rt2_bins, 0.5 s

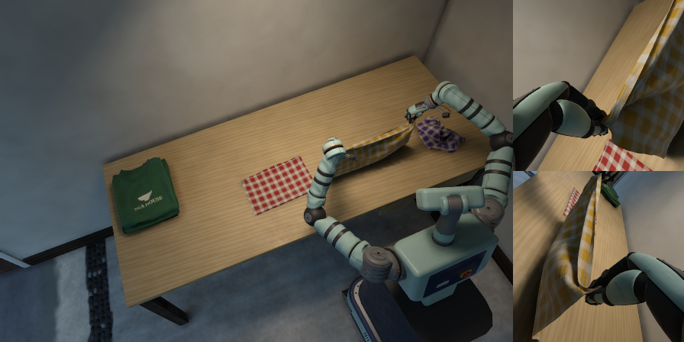R 609 -251 1045, 3 -1 -100, 44 90 0, 0, tips 13 36 105, 19 41 105, 4 39 105. L 606 144 1057, 5 -2 -100, -91 42 -6, 0, tips 7 -37 104, 18 -38 104, 2 -42 107. Base. Camera -117 658 2394, 50 -12 -86, -38 -92 -9

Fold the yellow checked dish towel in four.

0 99 128 109 128 128 128 255 128 128 128 128 128 128 128 128 128 98 129 109 128 128 128 255 128 128 128 128 128 128 128 128 128 128 128 128
